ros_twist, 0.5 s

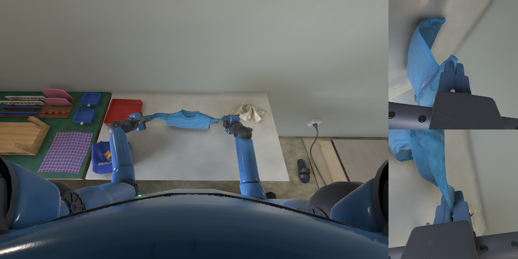R 585 -183 175, 77 16 -62, 64 -8 76, 7. L 592 255 174, 65 -50 -56, 73 21 66, 3. Base. Camera 95 1 964, 47 0 -88, 1 -100 0

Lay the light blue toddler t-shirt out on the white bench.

right_twist: {linear: {x: -0.100, y: 0.005, z: -0.107}, angular: {x: -0.01, y: 0.02, z: 0.00}}
right_gripper: {position: 0.004}
left_twist: {linear: {x: -0.101, y: -0.002, z: -0.108}, angular: {x: 0.10, y: 0.00, z: 0.04}}
left_gripper: {position: 0.004}
cmd_vel: {linear: {x: 0.000, y: 0.000}, angular: {z: 0.000}}
